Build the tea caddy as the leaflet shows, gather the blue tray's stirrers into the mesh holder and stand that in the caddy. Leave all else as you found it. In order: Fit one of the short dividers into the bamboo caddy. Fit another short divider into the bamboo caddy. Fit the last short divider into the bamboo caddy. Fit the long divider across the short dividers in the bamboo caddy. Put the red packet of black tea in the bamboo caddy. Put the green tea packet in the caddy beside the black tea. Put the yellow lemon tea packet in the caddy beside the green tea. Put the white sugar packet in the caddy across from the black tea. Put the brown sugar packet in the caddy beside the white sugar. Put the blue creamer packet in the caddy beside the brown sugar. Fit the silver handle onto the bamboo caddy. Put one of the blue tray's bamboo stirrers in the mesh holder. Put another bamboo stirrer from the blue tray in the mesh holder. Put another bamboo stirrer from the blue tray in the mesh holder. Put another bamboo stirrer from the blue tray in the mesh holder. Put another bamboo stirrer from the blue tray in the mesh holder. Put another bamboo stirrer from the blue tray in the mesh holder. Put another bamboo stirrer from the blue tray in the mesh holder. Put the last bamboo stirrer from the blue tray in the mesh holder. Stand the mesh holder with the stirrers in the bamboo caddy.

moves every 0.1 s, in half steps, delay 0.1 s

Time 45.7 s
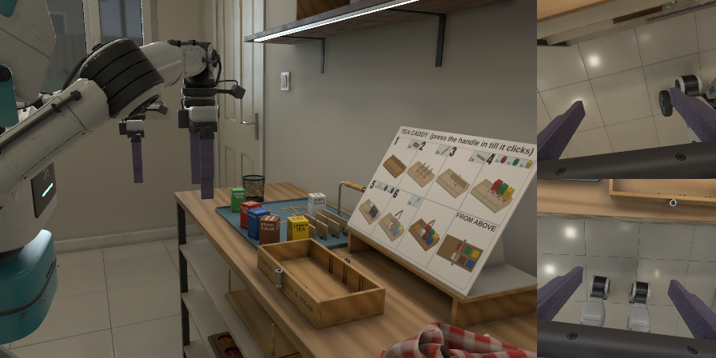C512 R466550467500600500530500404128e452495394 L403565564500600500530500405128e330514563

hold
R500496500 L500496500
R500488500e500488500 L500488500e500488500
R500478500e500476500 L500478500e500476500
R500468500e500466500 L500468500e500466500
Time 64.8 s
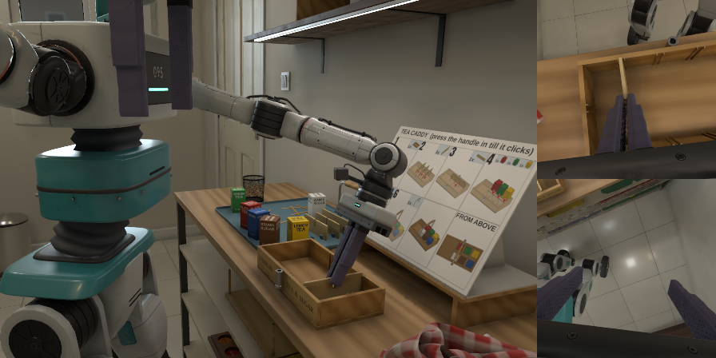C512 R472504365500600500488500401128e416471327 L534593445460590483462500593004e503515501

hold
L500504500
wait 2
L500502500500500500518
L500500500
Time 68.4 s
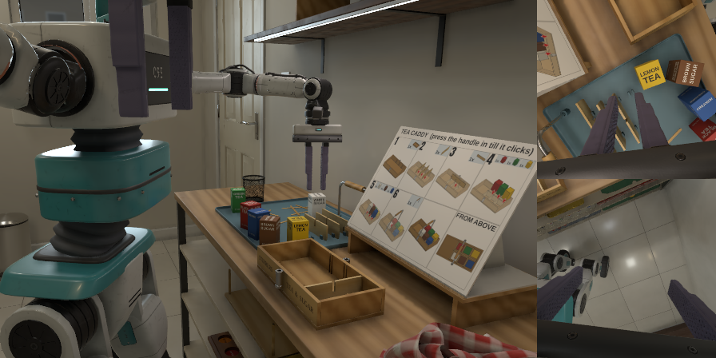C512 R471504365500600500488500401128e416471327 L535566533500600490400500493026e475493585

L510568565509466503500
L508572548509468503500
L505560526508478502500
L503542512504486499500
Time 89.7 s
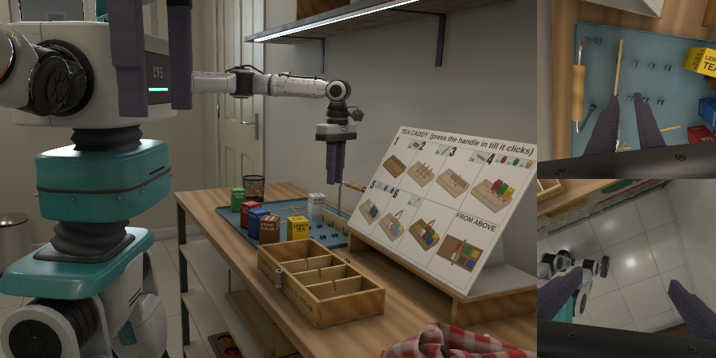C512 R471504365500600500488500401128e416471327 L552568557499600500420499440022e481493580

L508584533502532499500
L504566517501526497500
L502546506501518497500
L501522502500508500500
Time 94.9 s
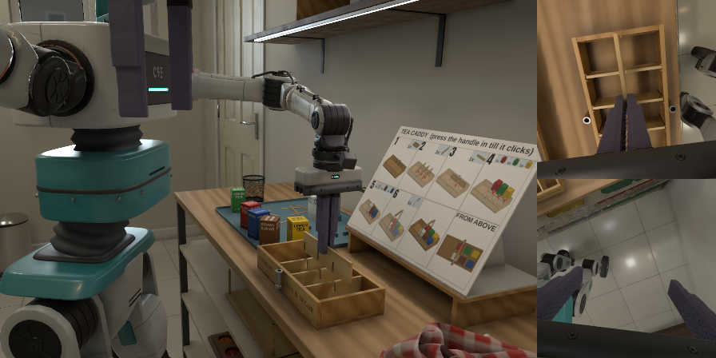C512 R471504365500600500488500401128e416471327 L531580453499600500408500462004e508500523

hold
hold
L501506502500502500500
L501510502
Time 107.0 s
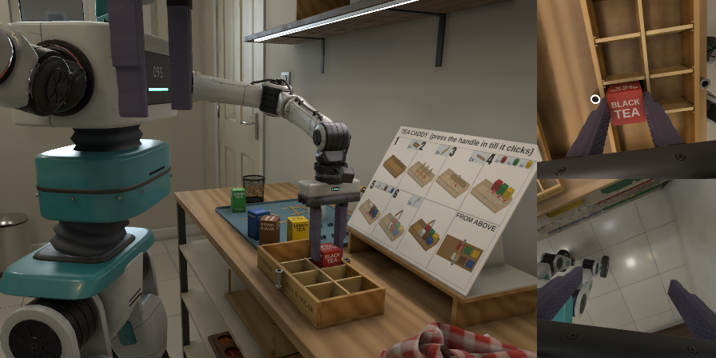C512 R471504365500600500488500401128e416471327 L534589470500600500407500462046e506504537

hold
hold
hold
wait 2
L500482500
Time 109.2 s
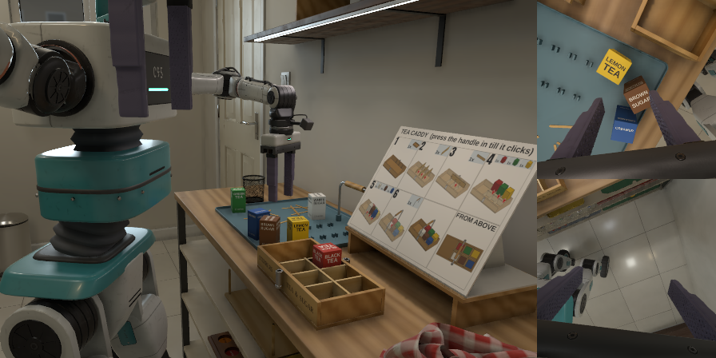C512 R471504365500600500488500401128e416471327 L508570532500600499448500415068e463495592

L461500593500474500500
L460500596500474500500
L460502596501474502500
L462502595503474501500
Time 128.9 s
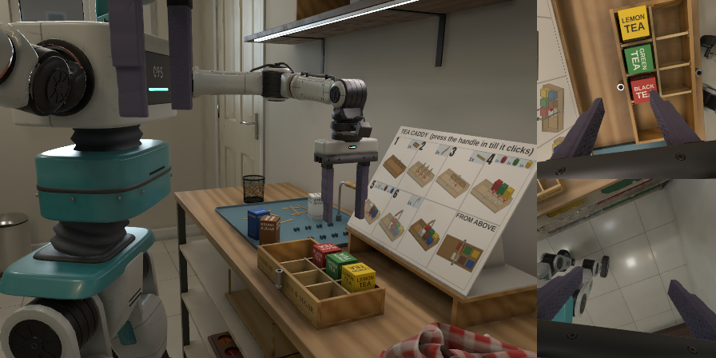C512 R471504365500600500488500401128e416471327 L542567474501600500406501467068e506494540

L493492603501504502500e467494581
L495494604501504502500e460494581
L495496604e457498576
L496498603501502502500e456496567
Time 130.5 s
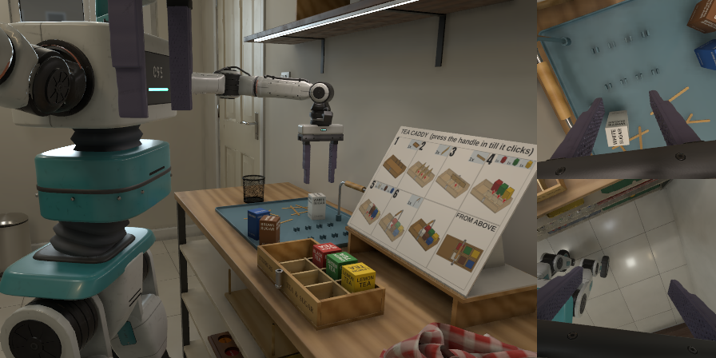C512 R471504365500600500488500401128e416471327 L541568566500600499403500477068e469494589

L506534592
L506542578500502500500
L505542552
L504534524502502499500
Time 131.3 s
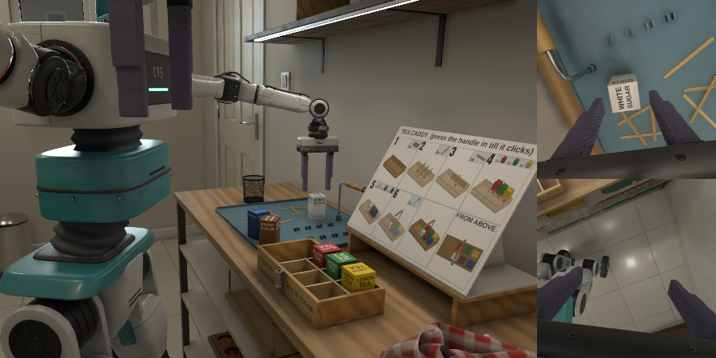C512 R471504365500600500488500401128e416471327 L542580590500600499402500480068e469498589

L503514501
L506530501
L504536499
L502534499
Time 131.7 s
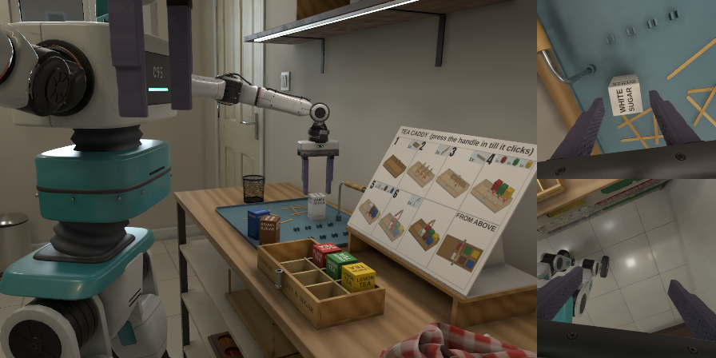C512 R471504365500600500488500401128e416471327 L543584590500600500402500480068e470499588

L500530500
L498524501
L500514500
hold
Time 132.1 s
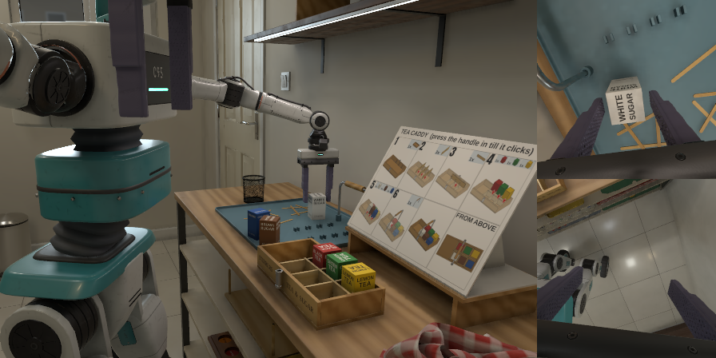C512 R471504365500600500488500401128e416471327 L543591590500600500402500480068e471501587

hold
L500498500500500500476
hold
hold
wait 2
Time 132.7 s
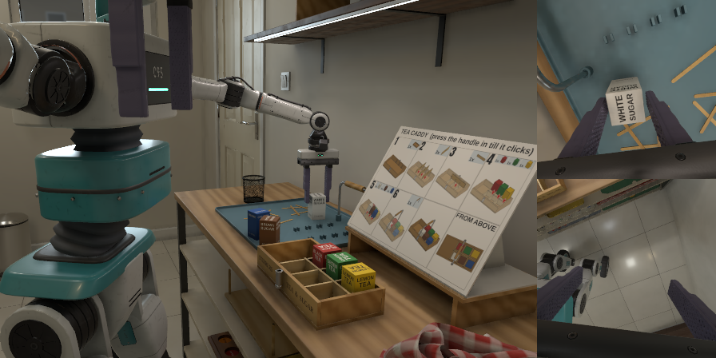C512 R471504365500600500488500401128e416471327 L543590590500600500402500480048e471501587

hold
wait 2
L500484500
L500464500
L499442496
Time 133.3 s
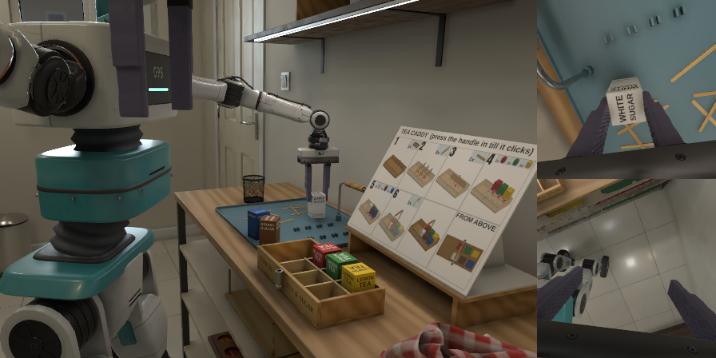C512 R472504365500600500488500401128e416471327 L543588590500600500402500480046e471501587

L497430488e485474510
L493432457500498500500e487476509
L489442426500496500500e493482507
L486456406500496500500
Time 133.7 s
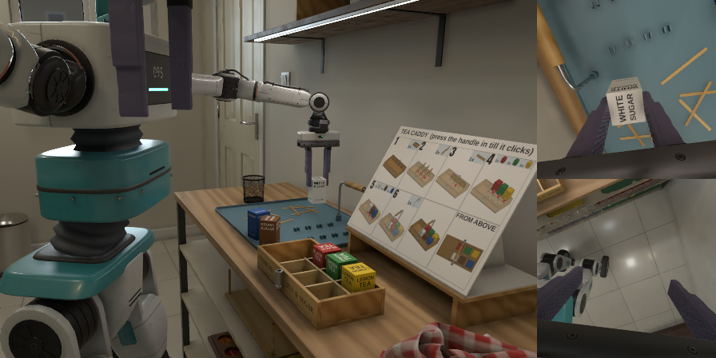C512 R471504365500600500488500401128e416471327 L542574583501600500402501479046e468496589

L483468398498496501500
L485476397498496501500
L484482396499496503500
L483484394498496501500
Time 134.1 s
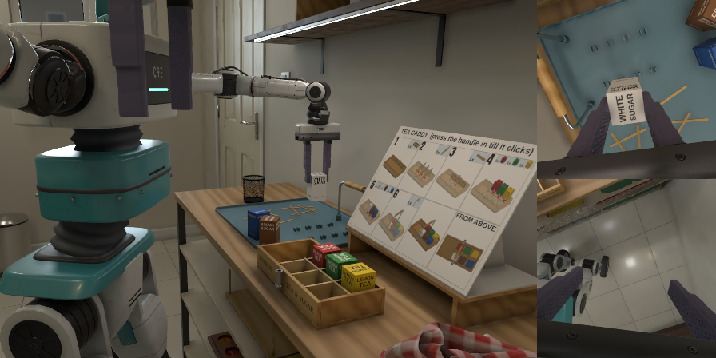C512 R471504365500600500488500401128e416471327 L539567561501600500403501476046e468494589

Re500500500 L483484394498496501500e529490483
L480486393498496501500e537488476
L481486395498496501500
L481488395498496501500
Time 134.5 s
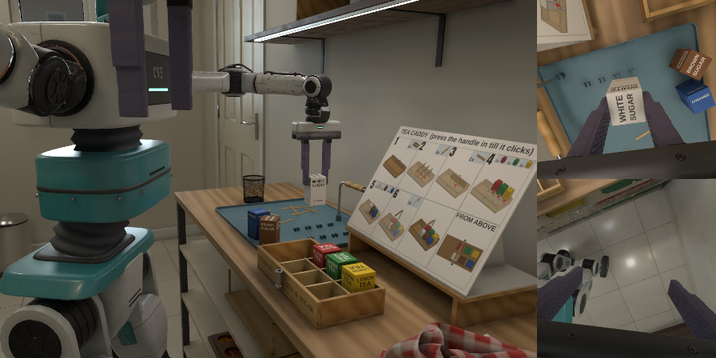C512 R471504365500600500488500401128e416471327 L534563537500600500404500473046e474492585

L480488393500496500500
L478488395500496500500
L479488396498496501500e549490451
L479490396498496501500e548486446
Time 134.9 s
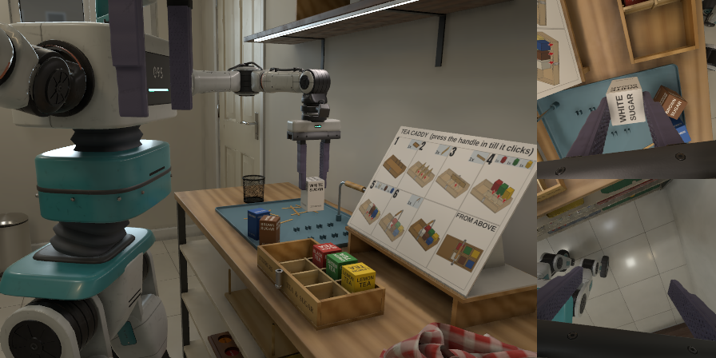C512 R471504365500600500488500401128e416471327 L530561514500600500405501470046e485492577

L477492396498496501500
L475494394498496501500
L475496394500496500500
L475500397500496500500
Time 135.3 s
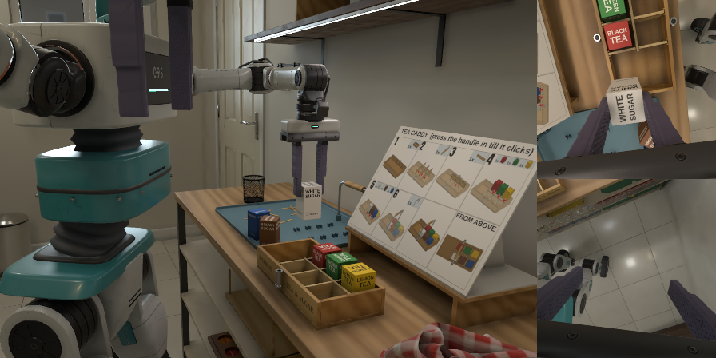C512 R471504365500600500488500401128e416471327 L524559487500600500406500466046e499490558

L473504398497496499500e535494422
L475518404497496499500
L478530416500496500500
L485536445
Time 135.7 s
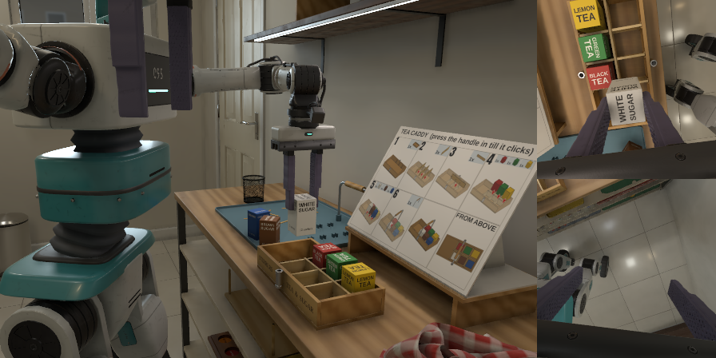C512 R471504365500600500488500401128e416471327 L519562468500600500407500464046e505490544

L492536474497498499500
L498522494
hold
L500500500
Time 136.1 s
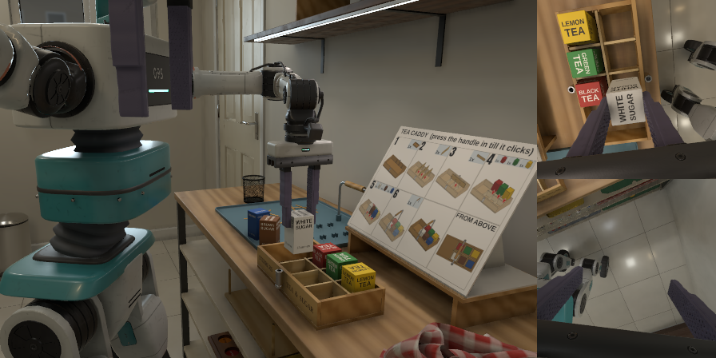C512 R471504365500600500488500401128e416471327 L517568463500600500407500462046e507494537

hold
L500504500
L498522501
L498544501
L500548500
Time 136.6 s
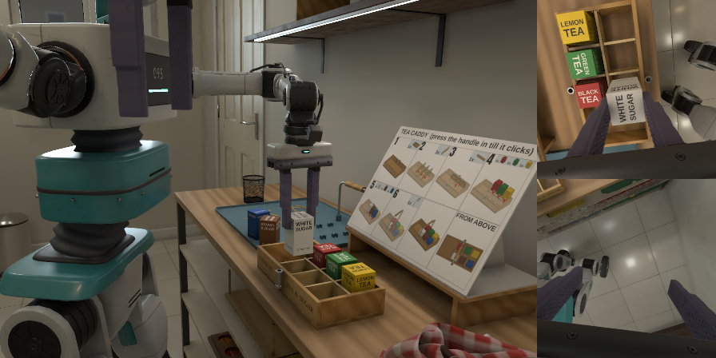C512 R471504365500600500488500401128e416471327 L517570463500600499407500462046e507495537

L502540499
L500538500
L500540500
L500544500e500514493
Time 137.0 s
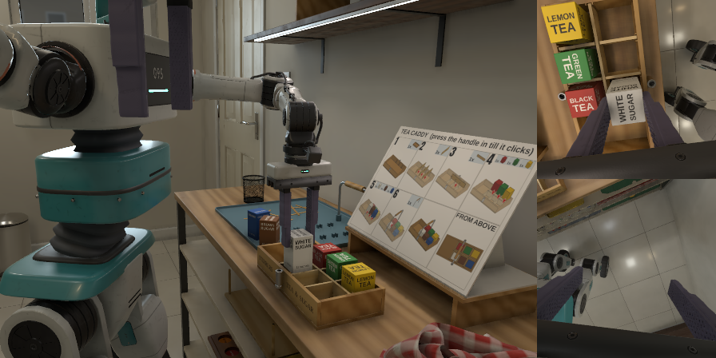C512 R471504365500600500488500401128e416471327 L517580463500600499407500462046e507500537

L500542500e500512493
L500532500e498518494
L500520500e499512498
L500508500
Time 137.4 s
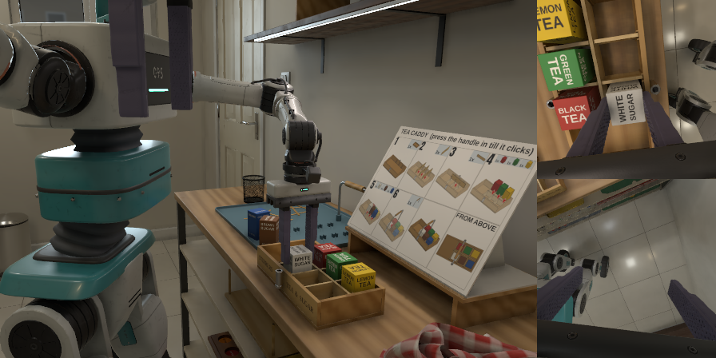C512 R472504365500600500488500401128e416471327 L517589463500600499407500462046e506504535

L498504501
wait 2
L500502500500500500509
hold
L500500500
hold
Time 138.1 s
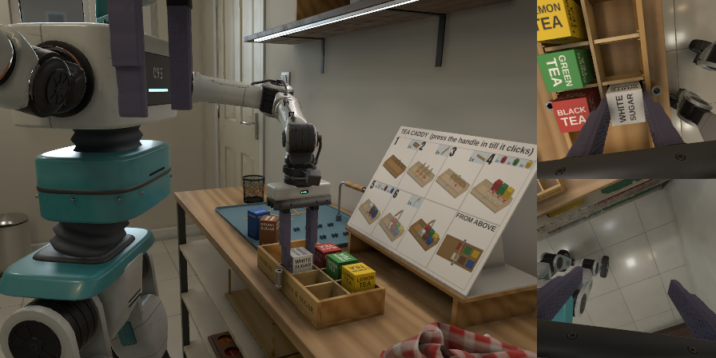C512 R471504365500600500488500401128e416471327 L517589463500600499407500462046e506504535

hold
hold
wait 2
L500484500
L500466500500500500513
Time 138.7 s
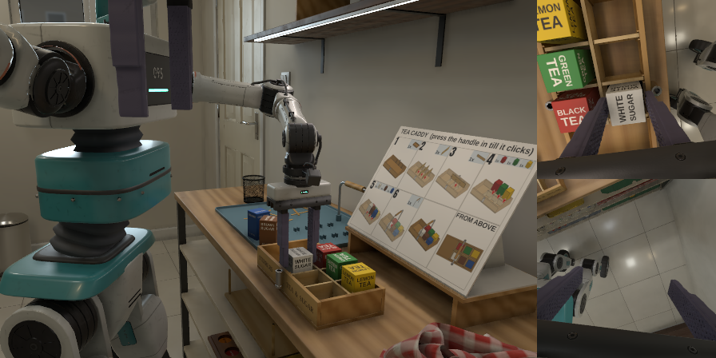C512 R471504365500600500488500401128e416471327 L517588463500600499407500462055e506504536

L499448503500504500500
L499438510500508500500
L494436535500516500500
L488444565501522502500
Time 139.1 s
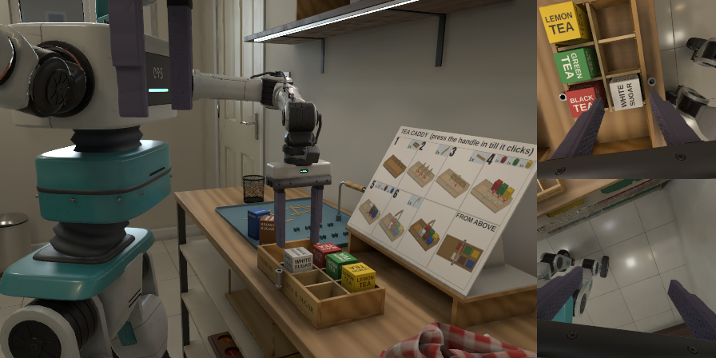C512 R471504365500600500488500401128e416471327 L517577465501600499406500467068e506499538

L484460585501524502500
L481476594500526500500e464482586
L477488596502526499500e456484586
L477496599503526501500
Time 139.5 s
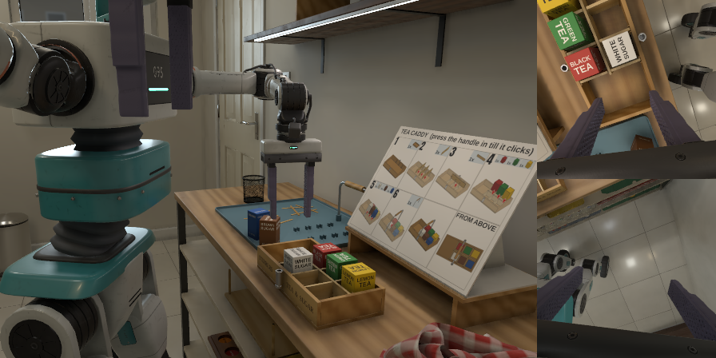C512 R472504365500600500488500401128e416471327 L513569484501600499401501485068e500494555

L477500599501526502500
L479502598501526502500
L476508598501526502500
L476516595503526501500
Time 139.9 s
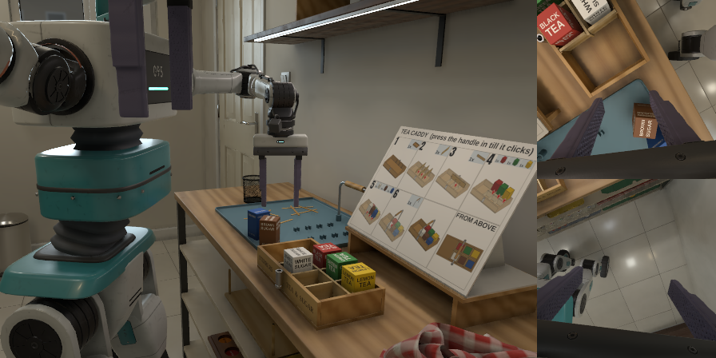C512 R471504365500600500488500401128e416471327 L507569508500600499400500508068e482494580

L478528586503524501500
L479540574501522502500
L486542548501518502500
L495536522502512499500
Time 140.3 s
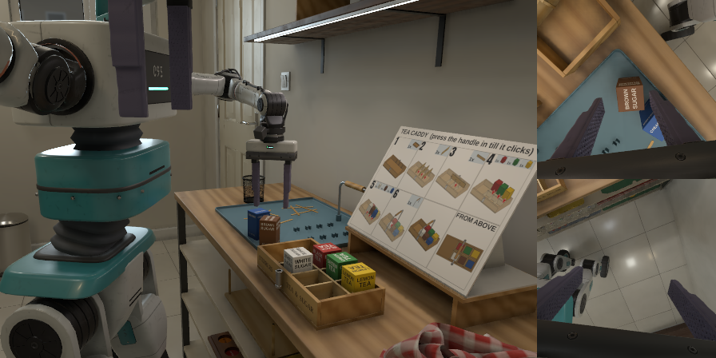C512 R471504365500600500488500401128e416471327 L503576524500600499403500523068e469495588

L500522507502506499500
hold
hold
hold
L500514500
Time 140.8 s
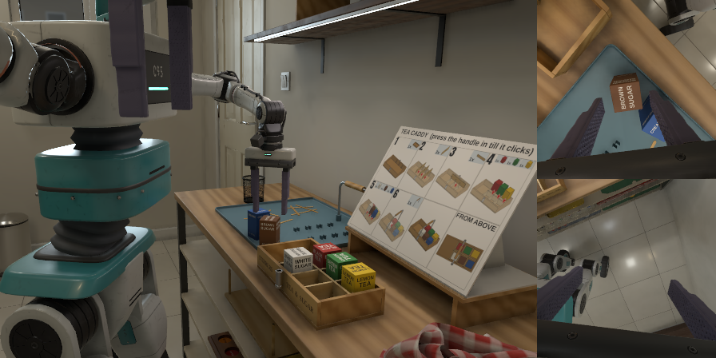C512 R471504365500600500488500401128e416471327 L503580525500600500404500528068e467497590

L500530500500498500500
L500536500
L500534500
L498530501
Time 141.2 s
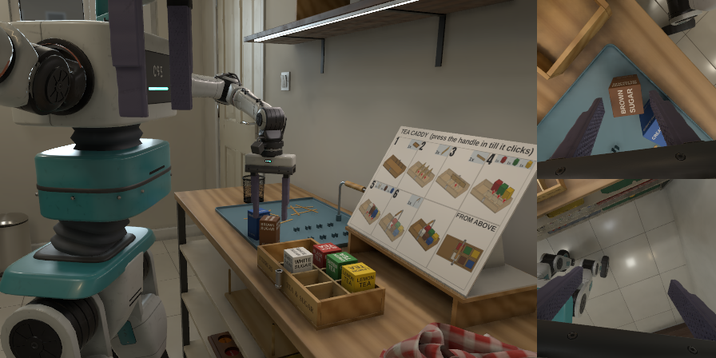C512 R471504365500600500488500401128e416471327 L503585525500600500404500527068e468498589

L500522500e508500494
L499512498
hold
hold
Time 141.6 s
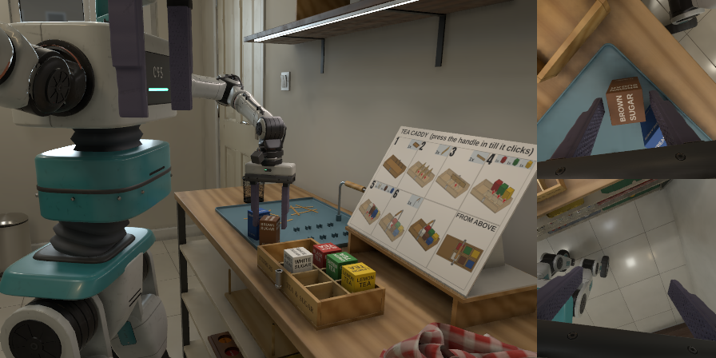C512 R471504365500600500488500401128e416471327 L503590525500600500404500527068e470499588

L500500500500500500476
hold
hold
hold
hold
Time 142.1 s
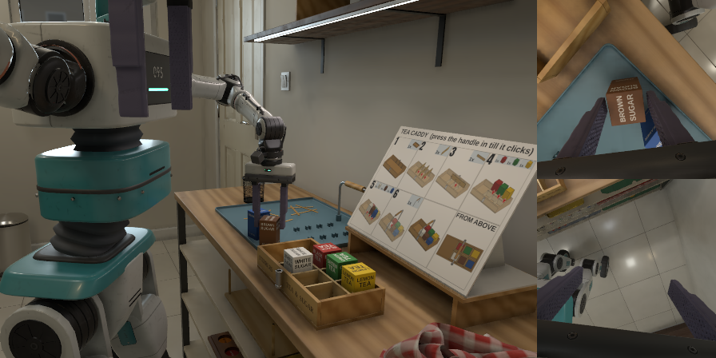C512 R471504365500600500488500401128e416471327 L503590525500600500404500527046e470499588

hold
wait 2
L500484500
L500464500
L501444497500498500500
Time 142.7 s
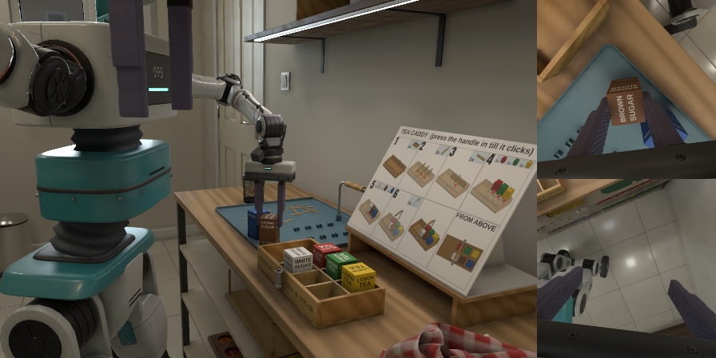C512 R471504365500600500488500401128e416471327 L503586525500600500404500527046e469498589

L502430492500494500500
L510428467500488500500
L520434439500480500500
L525446419501478502500
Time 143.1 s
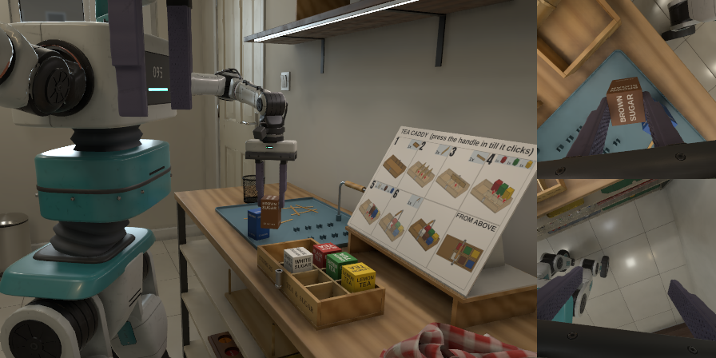C512 R471504365500600500488500401128e416471327 L504573520501600500402501520046e470495588

L528460407501478502500e585478432
L529470402500478500500
L528476400499478498500
L526480399499478498500
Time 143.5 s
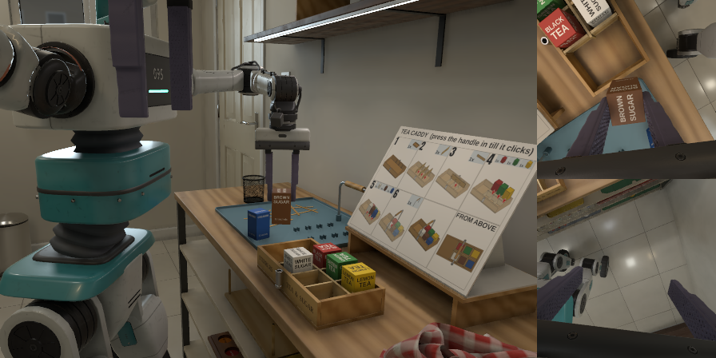C512 R471504365500600500488500401128e416471327 L510564499500600501400500503046e488491573

L526484399500478500500
L526486399498478501500
L526490399497478499500e539488407
L526494399499478498500
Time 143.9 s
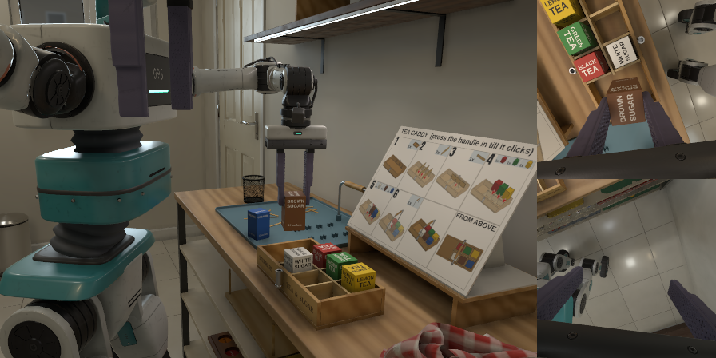C512 R472504365500600500488500401128e416471328 L517561474499600501401499483046e504489547

L525498400499478498500
L523512404499478498500
L520524415499480498500
L515532442499484498500
